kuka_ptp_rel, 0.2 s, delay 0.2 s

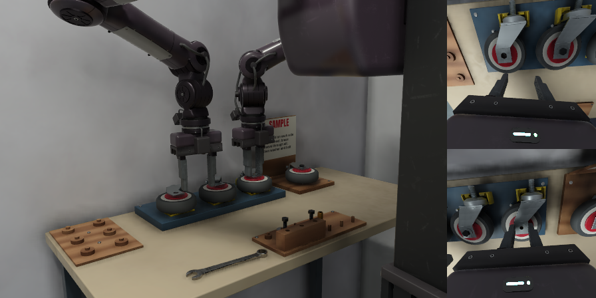R joints 84 10 -114 72 -64 2 -36, 510 -40 916, 0 0 -100, 17 -99 0, 27. L joints 84 38 -111 103 -68 -9 -26, 425 158 932, -2 0 -100, 0 -100 0, 57. Torso joints 860. Base. Camera -447 506 1202, 88 -42 -20, -44 -90 -3

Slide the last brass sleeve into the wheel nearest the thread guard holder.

R: GRIP(27.2)
L: PTP_REL {A1 -1.08, A2 -5.88, A3 0.01, A4 4.16, A5 -1.30, A6 -2.83, A7 0.44}
L: GRIP(25.4)
